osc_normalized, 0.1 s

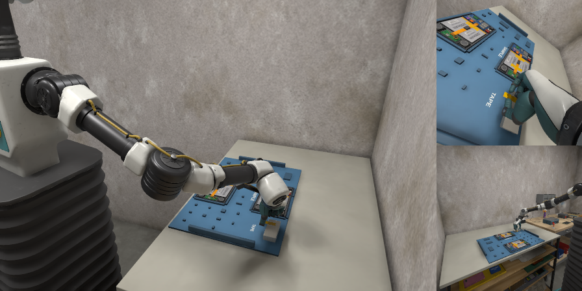R 362 -605 36, -2 12 -99, 98 17 0, 7, tips 17 31 106, 18 63 108, 6 44 74, -10 41 66, -21 39 59. Base. Camera -434 -900 682, 79 47 -40, 51 -86 0

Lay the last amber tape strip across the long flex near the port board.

[0.013, 0.004, -0.028, -0.004, -0.004, -0.007, 0.86, 0.000, 0.000, 0.000, 0.000, 0.000, 0.000, 0.000, 0.000, 0.000, 0.000, 0.000, 0.000, 0.000, 0.000, 0.000, 0.000, 0.000, 0.000]
